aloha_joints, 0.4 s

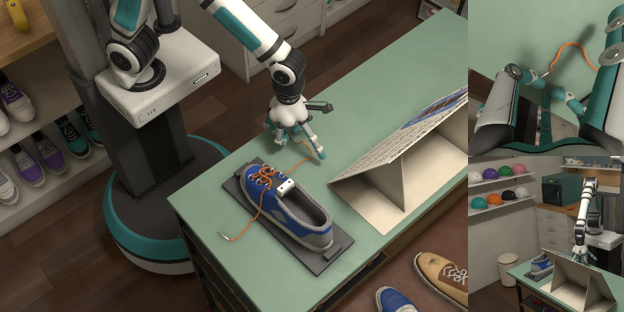R joints -22 15 115 -1 48 129, 496 174 26, 2 0 -100, -28 -96 0, 17, tips 0 -16 133, 112 -36 129, 10 13 132, -10 13 133, -113 -36 129. Torso joints 573. Base. Camera 1087 -420 1114, -48 33 -81, 66 75 -8
[-0.383, 0.263, 2.013, -0.014, 0.843, 2.251, 0.11, 0.000, -0.016, 0.133, 0.112, -0.036, 0.129, 0.010, 0.013, 0.132, -0.010, 0.013, 0.133, -0.113, -0.036, 0.129, 0.573, 0.000, 0.000, 0.000]

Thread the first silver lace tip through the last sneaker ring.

[-0.382, 0.338, 1.980, 0.001, 0.818, 2.275, 0.11, 0.000, -0.016, 0.133, 0.112, -0.036, 0.129, 0.010, 0.013, 0.132, -0.010, 0.013, 0.133, -0.113, -0.036, 0.129, 0.573, 0.000, 0.000, 0.000]
